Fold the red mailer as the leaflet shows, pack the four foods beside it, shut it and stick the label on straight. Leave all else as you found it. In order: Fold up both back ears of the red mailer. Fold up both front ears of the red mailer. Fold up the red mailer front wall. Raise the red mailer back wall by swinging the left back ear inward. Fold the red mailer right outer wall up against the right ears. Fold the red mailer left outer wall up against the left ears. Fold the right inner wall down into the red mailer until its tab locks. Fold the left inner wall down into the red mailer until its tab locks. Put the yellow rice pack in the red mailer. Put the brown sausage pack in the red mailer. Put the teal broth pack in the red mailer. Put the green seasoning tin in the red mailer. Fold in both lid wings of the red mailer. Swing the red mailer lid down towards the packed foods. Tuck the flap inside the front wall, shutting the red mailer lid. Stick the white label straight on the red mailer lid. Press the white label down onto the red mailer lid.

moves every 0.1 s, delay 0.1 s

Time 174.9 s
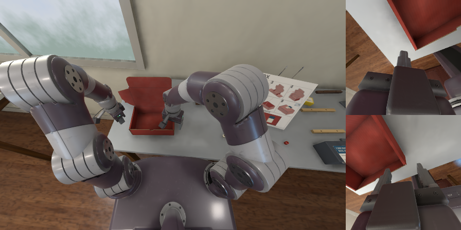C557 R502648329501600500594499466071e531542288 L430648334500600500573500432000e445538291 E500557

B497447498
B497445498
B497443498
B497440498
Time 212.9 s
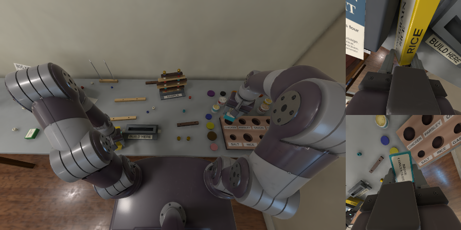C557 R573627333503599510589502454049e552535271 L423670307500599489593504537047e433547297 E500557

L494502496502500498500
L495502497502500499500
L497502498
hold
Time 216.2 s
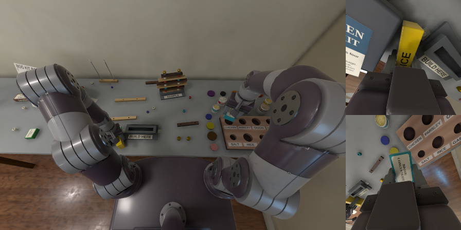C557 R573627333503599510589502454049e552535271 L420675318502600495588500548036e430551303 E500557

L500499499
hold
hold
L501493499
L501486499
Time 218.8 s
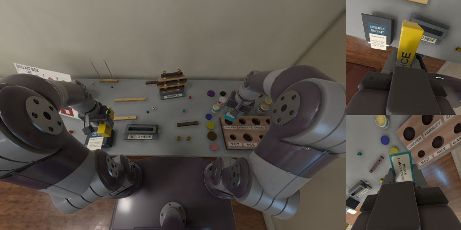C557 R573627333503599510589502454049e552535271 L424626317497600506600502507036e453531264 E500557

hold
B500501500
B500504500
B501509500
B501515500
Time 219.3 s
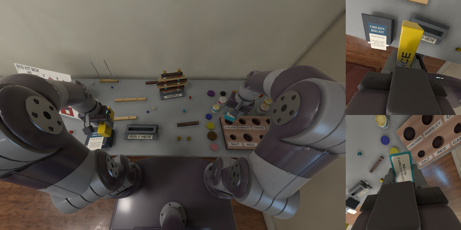C557 R573627333503599510589502454049e551535271 L423626317497600506600502507036e452531264 E500557

L497499500500500500500 B501520500
B502525500
B502530500
B503534500
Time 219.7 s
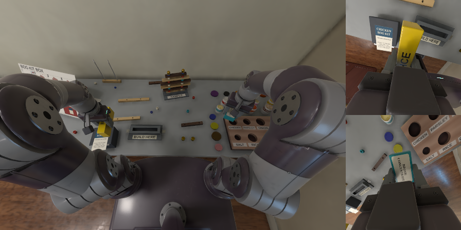C557 R573627333503599510589502454049e552535271 L423626317497600505600503507036e453531264 E500557

B503538500
B503543500
B503547500
B504551500
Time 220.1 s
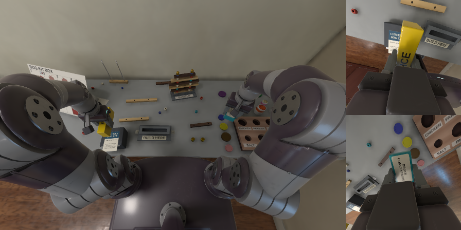C557 R573627333503599510589502454049e549535271 L423626317497600505600503507036e450531264 E500557

B504555500
B504558500
B504562500
L500499499 B505565499
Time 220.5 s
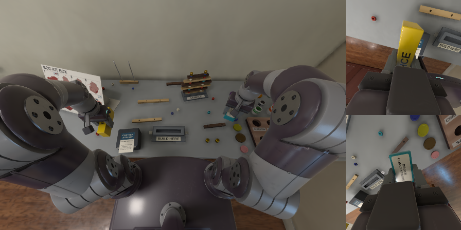C557 R573627333503599510589502454049e552535271 L423626317497600505600503507036e453531264 E500557

B505567499
B505569500
B505571500
B505573500
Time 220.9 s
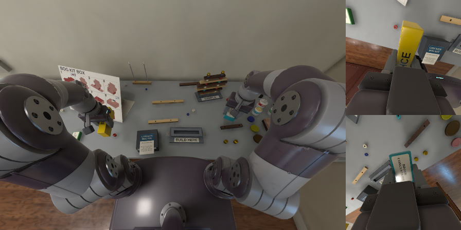C557 R573627333503599510589502454049e552535271 L424626317497600505600503507036e453531264 E500557

B505574500
B505577500
B506577500
B506577500
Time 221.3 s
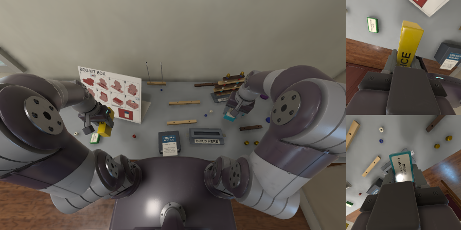C557 R573627333503599510589502454049e552535271 L424626317497600505600503507036e453531264 E500557

B506576500
B505576500
B505576500
B505576500
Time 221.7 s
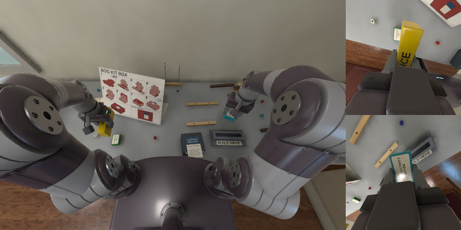C557 R573627333503599510589502454049e548535271 L424626317497600505600503507036e449531264 E500557

B506574499
B505572499
B505570500
B505568500
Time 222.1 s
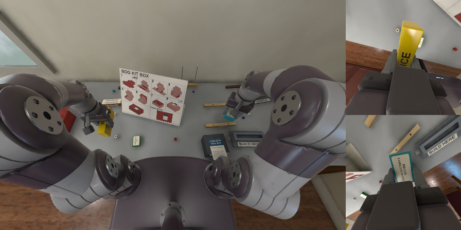C557 R574627333503599510589502454049e549535271 L424626317497600505600502507036e450531264 E500557

B505566500
B504563500
B504559500
B504556500
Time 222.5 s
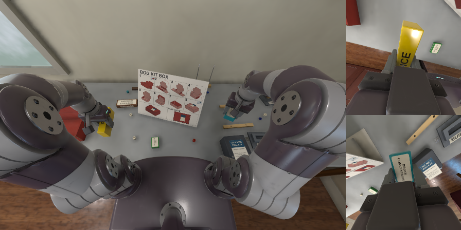C557 R574627333503599510589502454049e553535271 L424626317497600505600502507036e454531263 E500557

B504553500
B504549500
B503544500
B503540500
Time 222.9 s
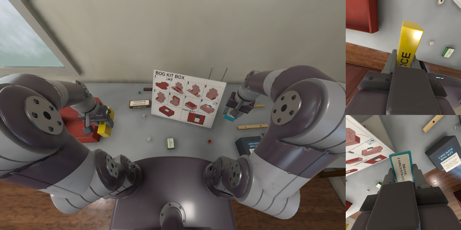C557 R574626333503599510589502454049e553535271 L424626317497600505600502507036e454531264 E500557

B502536500
B502531500
B502526500
B502521500
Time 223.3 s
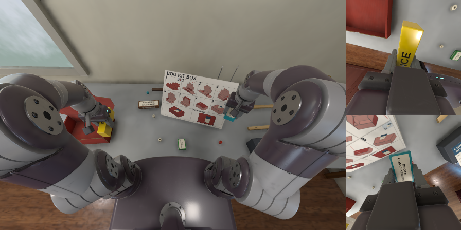C557 R574626333503599510589502454049e553535271 L424626317497600505600502507036e454531264 E500557

B501516500
B501511500
B501507500
hold
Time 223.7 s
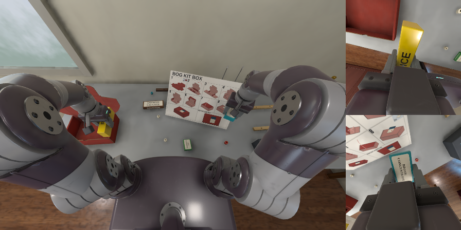C557 R574626333503599510589502454049e552535271 L424626317497600505600502507036e453531264 E500557

hold
hold
hold
hold
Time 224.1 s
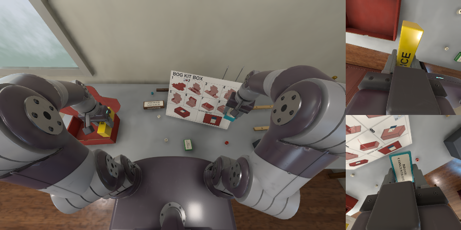C557 R573627333503599510589502454049e552535271 L424626317497600505600503507036e453531264 E500557

hold
L486511508498500499500
L472524518497500499500
L464531523496500499500
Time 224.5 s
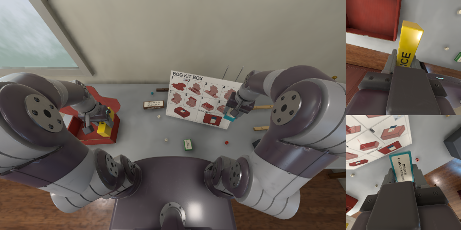C557 R573627334503599510589502454049e552535272 L422628318498600504600502507036e451531267 E500557

L464531523496500499500
L464531522497500499500
L466529521497500500500
L472524517497500500500
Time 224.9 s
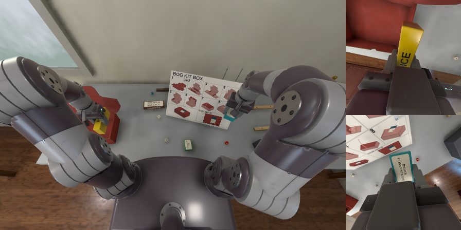C557 R574627333503599510589502454049e552535271 L407641328500600498600500507036e437537287 E500557

L480517512
L489508506
hold
hold
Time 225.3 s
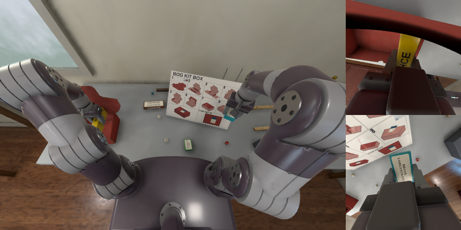C557 R574627333503599510589502454049e553535271 L398650333501600495600499507036e428545296 E500557

hold
L499515501
L497533502
L498541501
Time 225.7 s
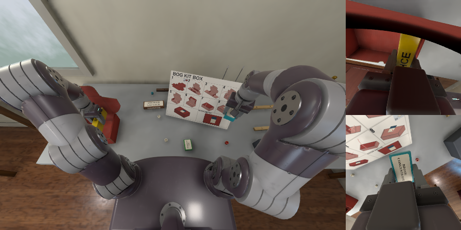C557 R573627333503599510589502454049e552535271 L397652334500600495600500507036e427546298 E500557

L499539499
L501532497
L501524497
L501515498
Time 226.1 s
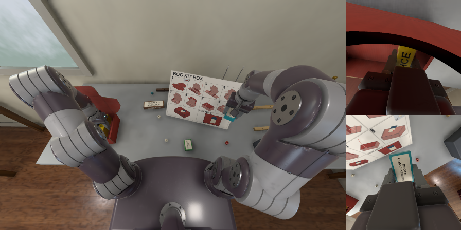C557 R574627333503599510589502454049e552535271 L397670334501600495600500507036e421556306 E500557

L501509499
hold
L501501499500501500514
hold
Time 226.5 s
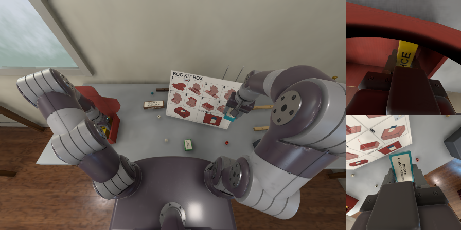C557 R574627333503599510589502454049e552535271 L397674334500600495600500507036e420558307 E500557

L500499499500500500500
hold
hold
hold
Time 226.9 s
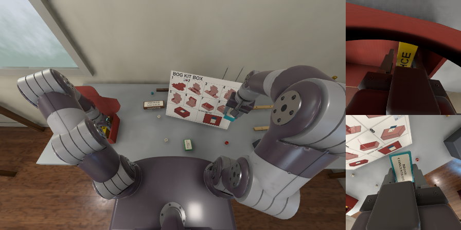C557 R573627333503599510589502454049e552535271 L397674334500600495600500506050e419558307 E500557

L501482499
L501466500
L501458500
L503458499500501500500
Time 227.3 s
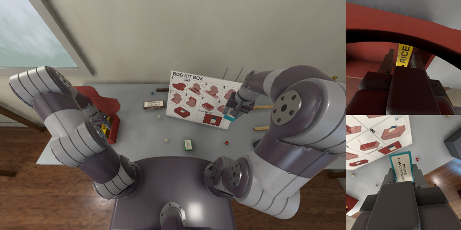C557 R573627333503599510589502454049e552535271 L397665334500600495600500506050e422554304 E500557

L514460498500506500500
L528465495500513499500
L544477491501520499500
Re500501500 L555490489501525499526e530481486
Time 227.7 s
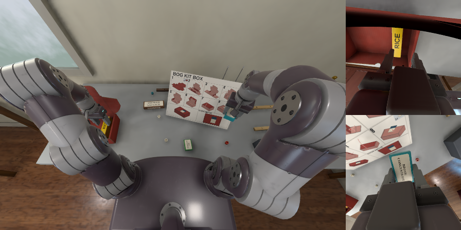C557 R573627333503599510589502454049e552535271 L408649332500600496599500489050e434542294 E500557

L560497493501527499500
L559499501502528498500
L555499515502527498500
L551499528501526499500
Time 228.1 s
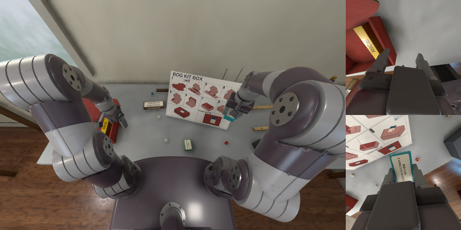C557 R573627333503599510589502454049e552535271 L429649332499600498590500457076e442539292 E500557

L547500538501525499500
L545500542502525499500
L544500543502524499500
L543500543502524499500
